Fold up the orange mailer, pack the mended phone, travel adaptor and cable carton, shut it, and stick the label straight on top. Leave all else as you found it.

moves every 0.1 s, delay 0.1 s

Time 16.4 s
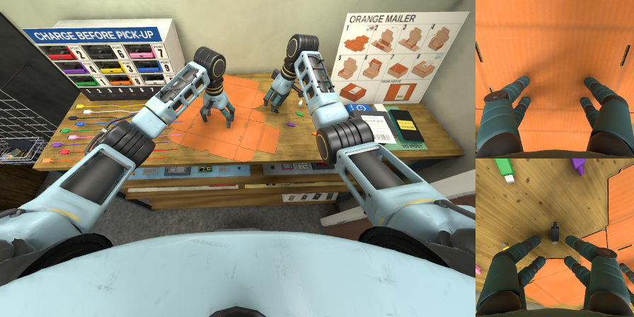C562 R535616379480598506434491426035t519472632i519523631m481523631r481477631e560575302 L481620360501600500404501528080t519551632i519456634m481452634r481550633e436575299

R502488502505520516500 L511505482500494501500i500481497m500490498r500509498
R501491506505522518500t500502500 L510504482500493501500i500480496r500509497
R500494509506523519500t500501500 L509503482500492501500i500485496r500506498
R499498511506523519500 L509502481500492501500i500491497m500498499
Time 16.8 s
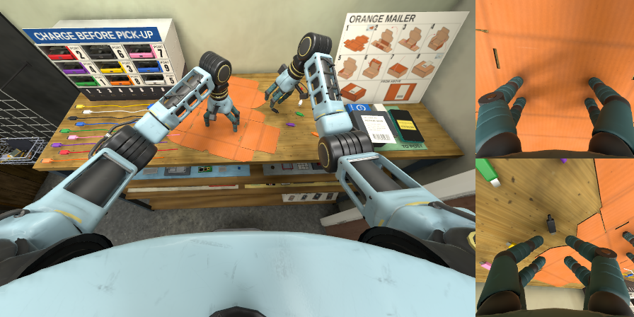C562 R535612381466593516422482441031t519476631i519523631m481523631r481477631e562582298 L484620355500600500402500522100t518559631i519442631m481444632r481559631e436578297

R499500512506523519500 L508502482500492500500i500501500m500498499r500499500
R498502512506523519500 L508502483500493500500i500506502r500497501
R498502512506523518500 L507502484500493500500t500498500
R498502510506520516500 L506502486
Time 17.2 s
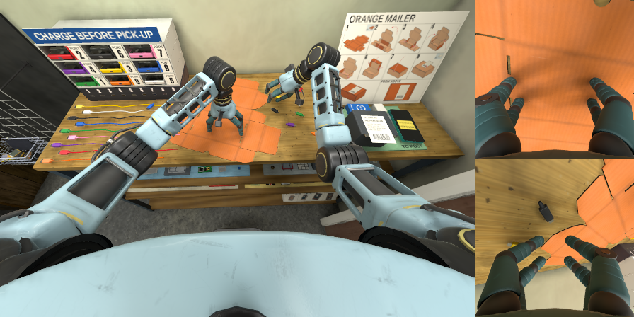C562 R534611385453582533414467461030t519477631i519523631m481523631r481477631e562588294 L487620350500600501401500513106t518560631i519437630m481442631r481561630e435581295

R499502508505516513500e490513489 L505502489499496500500i500503501r500498501
R499501505503510508500 Lt501497501i500503501r500498501
Li500503501
L501502497500499500500i500503501r500497501
